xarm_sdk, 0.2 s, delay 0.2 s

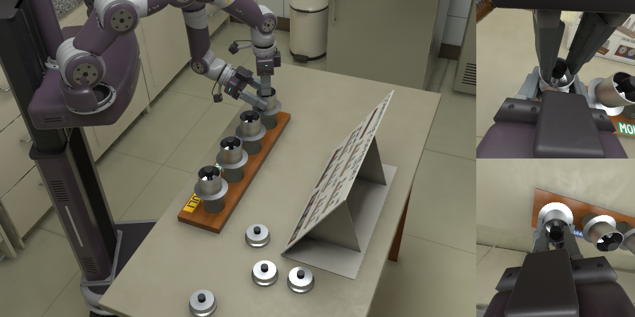R 523 2 160, 0 -1 -100, -1 -100 1, 31. L 523 2 119, 83 -34 -44, -38 -92 0, 59. Base. Camera 483 -1380 1137, -3 74 -67, 100 -2 -7
right.set_servo_cartesian([523.3, 1.7, 160.3, 179.6, -0.2, -0.6])
right.set_gripper_position(283)
left.set_servo_cartesian([522.9, 1.9, 119.4, 179.7, -64.0, -22.3])
left.set_gripper_position(531)
base.move(0.0, 0.0, 0.0)

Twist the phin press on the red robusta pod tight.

right.set_servo_cartesian([523.6, 1.4, 159.9, 179.7, -0.1, 50.4])
left.set_servo_cartesian([522.8, 1.9, 119.6, 179.9, -64.0, -22.5])
left.set_gripper_position(461)
